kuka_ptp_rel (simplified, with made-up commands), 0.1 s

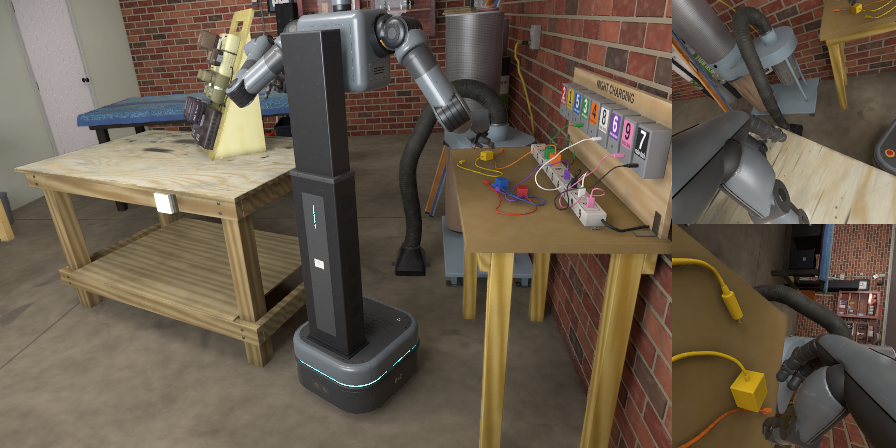R joints -6 40 -25 102 30 -19 -59, 562 -277 923, 72 -26 -64, 34 94 0, 44, tips 17 17 123, 26 77 125, 6 77 125, -13 40 67. L joints -44 31 63 132 87 -101 -34, 181 521 1141, -21 -4 -98, -92 34 18, 71, tips 17 13 122, 29 -104 124, 6 -44 75, -13 -40 67. Torso joints 838. Base. Camera -1244 -1138 1438, 66 64 -39, 67 -74 -8

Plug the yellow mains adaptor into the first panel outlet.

R: PTP_REL {A1 0.17, A2 -0.59, A3 -0.54, A4 -1.36, A5 -0.16, A6 1.02, A7 -0.38}
R: GRIP(44.2)
